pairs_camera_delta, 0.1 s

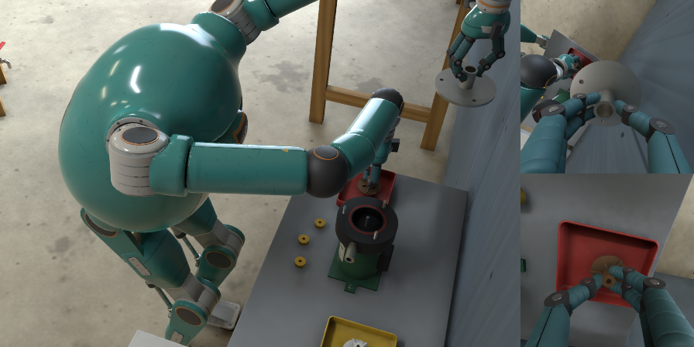R 269 14 1437, 0 69 72, 9 -72 69, 4, tips 0 -12 145, 12 10 146, -12 9 146. L 427 -208 1201, 0 68 73, 98 -12 12, 18, tips 0 17 145, 12 -17 146, -12 -19 146. Base. Camera 1098, 1 -69 -73

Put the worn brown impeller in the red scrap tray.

R: position x=+0 y=-1 z=-2 rotation rx=+0.0 ry=+0.0 rz=-0.1 grip=-4 thumb thumb_x=+0 thumb_y=+20 thumb_z=-10 index index_x=+0 index_y=-18 index_z=-9 middle middle_x=+0 middle_y=-15 middle_z=-7 | L: position x=-1 y=-2 z=-2 rotation rx=+0.0 ry=+0.0 rz=+0.0 grip=-15 thumb thumb_x=+0 thumb_y=-26 thumb_z=-13 index index_x=+0 index_y=+21 index_z=-9 middle middle_x=+0 middle_y=+27 middle_z=-13 | base forward=+0 left=+0 turn_left=+0.0
